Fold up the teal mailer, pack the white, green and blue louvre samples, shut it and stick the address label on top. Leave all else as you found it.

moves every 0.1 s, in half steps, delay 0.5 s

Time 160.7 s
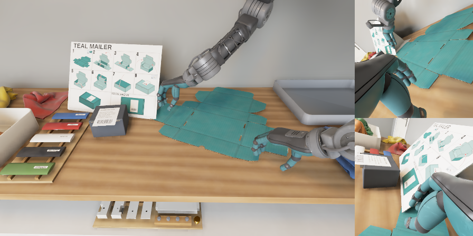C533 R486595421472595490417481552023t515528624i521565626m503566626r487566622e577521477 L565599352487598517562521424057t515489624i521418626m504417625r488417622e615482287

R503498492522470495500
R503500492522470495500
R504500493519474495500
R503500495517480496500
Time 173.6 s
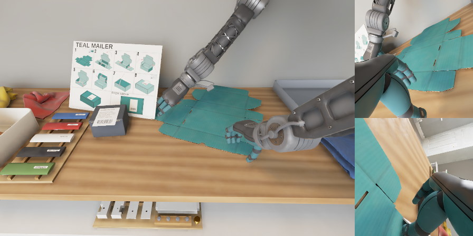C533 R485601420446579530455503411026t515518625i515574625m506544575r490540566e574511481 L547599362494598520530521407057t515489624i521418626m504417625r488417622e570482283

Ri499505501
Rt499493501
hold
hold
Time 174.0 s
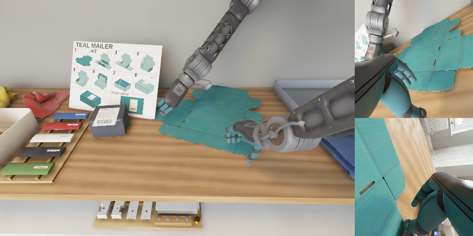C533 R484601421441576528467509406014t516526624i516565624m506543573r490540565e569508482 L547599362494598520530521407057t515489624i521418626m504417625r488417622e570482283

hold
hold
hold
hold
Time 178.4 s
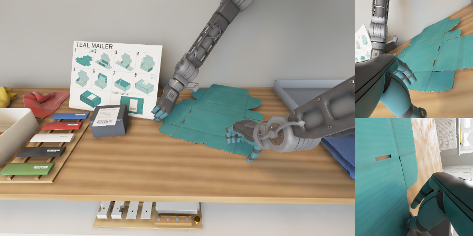C533 R476610424437575520486515402007t515531624i515563625m506543574r490540566e559505474 L547599362494598520530521407057t515489624i521418626m504417625r488417622e570482283

Rt500502500i500495500
Rt501505498i501493498
Rt502519493i503482491m500500498r500500498
Rt504530486i506473484m500500497r500500497
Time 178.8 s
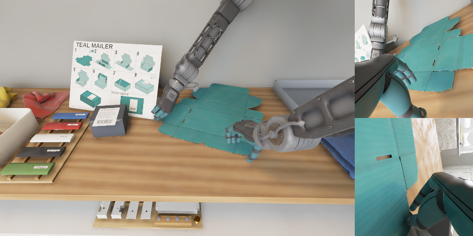C533 R476610424437575520486515402001t515535624i516557626m506543574r490540566e560505474 L547599362494598520530521407057t515489624i521418626m504417625r488417622e570482283

Rt502520492i504481490m500500497
Rt501512495i503486493m500500497r500500497
Rm500500497r500500497
Rt499500502i499504501m500500504r500500504
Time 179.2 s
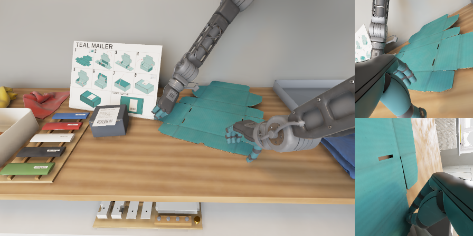C533 R476610424437575520486515402000t515539623i517551625m506543574r490540565e560505474 L547599362494598520530521407057t515489624i521418626m504417625r488417622e570482283

Rr500500505
hold
Rt501506498i501492498m500501500r500500501
R500500500t502519491i504478490m500500497r500500497
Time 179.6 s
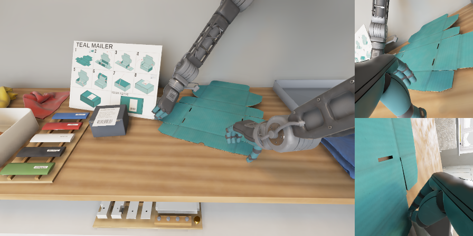C533 R476610424437575520486514402000t516542622i519551624m506543570r490540561e560505474 L547599362494598520530521407057t515489624i521418626m504417625r488417622e570482283

Rt505531483i507467482
R499500497t504529484m500500497r500500497
Rt505530484i507469482m500500497r500500497
Rt505531482i507468480m500500497r500500497
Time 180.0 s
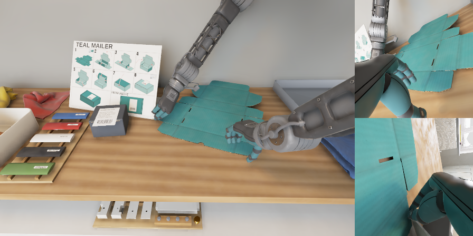C533 R476610424437575520486515402000t515543624i516555625m506543574r490540566e560505475 L547599362494598520530521407057t515489624i521418626m504417625r488417622e570482283

Rm500500497r500500497
Rm500500497r500501497
Rm500500497r500501497
Rt505526486i506472485m500500497r500501497
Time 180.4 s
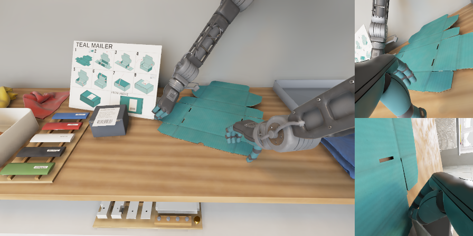C533 R476610424437575520486515402000t514544623i517552625m506544570r490540562e560505474 L547599362494598520530521407057t515489624i521418626m504417625r488417622e570482283

Rt503518491i504480490m500500497r500501497
R497502501t503509495i503489495m500500497
R494504501t501500498i501498499m500500497r500501498
R496504502t501498499i501500500m500501498r500502499
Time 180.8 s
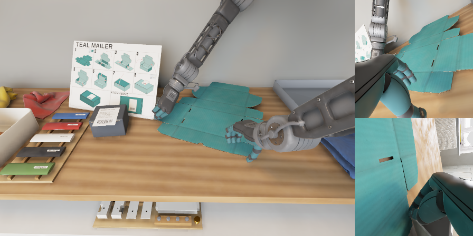C533 R476610424437575520486515402000t514545623i517552625m506544567r490541558e560505474 L547599362494598520530521407057t515489624i521418626m504417625r488417622e570482283

Rm500501501r500501502
R498504503i500501501m500500504r500499504 L500500500
hold
Rm500499503r500499503
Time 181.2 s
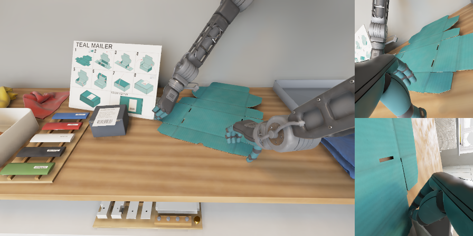C533 R476610424437575520486514402000t515543622i518552625m506544563r490542555e559505474 L547599362494598520530521407057t515489624i521418626m504417625r488417622e570482283

Ri500501500m500500502
hold
Rm500500501
Rm500500501r500500501
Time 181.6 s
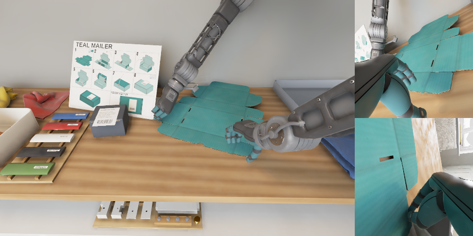C533 R476610424437575520486514402000t515540622i518552625m506544565r490542558e559505474 L547599362494598520530521407057t515489624i521418626m504417625r488417622e570482283

hold
hold
Rt500502500
hold
